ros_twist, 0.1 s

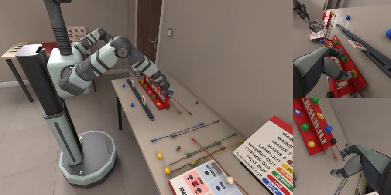R 609 -248 170, 3 -7 -100, 94 34 1, 52, tips 12 7 104, 20 72 105, 5 72 105, -8 34 55. L 564 227 104, 26 2 -96, -5 100 0, 52, tips 13 -7 105, 20 -72 105, 5 -71 105, -8 -34 55. Base. Camera 152 -857 714, 36 72 -60, 91 -40 7

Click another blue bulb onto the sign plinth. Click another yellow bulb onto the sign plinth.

right_twist: {linear: {x: -0.112, y: -0.206, z: -0.040}, angular: {x: -0.15, y: -0.03, z: 0.00}}
right_gripper: {position: 0.053}
right_thumb: {thumb_x: 0.000, thumb_y: 0.000, thumb_z: 0.000}
right_index: {index_x: 0.000, index_y: 0.000, index_z: 0.000}
right_middle: {middle_x: 0.000, middle_y: 0.000, middle_z: 0.000}
right_ring: {ring_x: 0.000, ring_y: 0.000, ring_z: 0.000}
left_twist: {linear: {x: -0.137, y: 0.003, z: 0.036}, angular: {x: -0.01, y: -0.02, z: 0.13}}
left_gripper: {position: 0.053}
left_thumb: {thumb_x: 0.000, thumb_y: 0.000, thumb_z: 0.000}
left_index: {index_x: 0.000, index_y: 0.000, index_z: 0.000}
left_middle: {middle_x: 0.000, middle_y: 0.000, middle_z: 0.000}
left_ring: {ring_x: 0.000, ring_y: 0.000, ring_z: 0.000}
cmd_vel: {linear: {x: 0.000, y: 0.000}, angular: {z: 0.00}}
